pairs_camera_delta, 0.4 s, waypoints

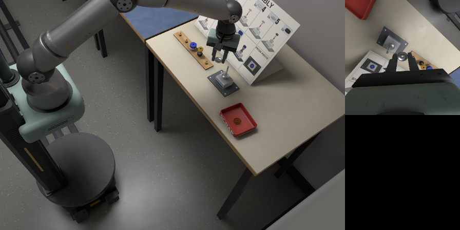R 180 -220 1220, -5 53 84, -96 -27 11, 29. Base. Camera 1030, 5 -53 -84

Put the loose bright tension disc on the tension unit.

position x=+38 y=+18 z=-13 rotation rx=+0.0 ry=-0.1 rz=+0.0 grip=-29 | base forward=+0 left=+0 turn_left=+0.0
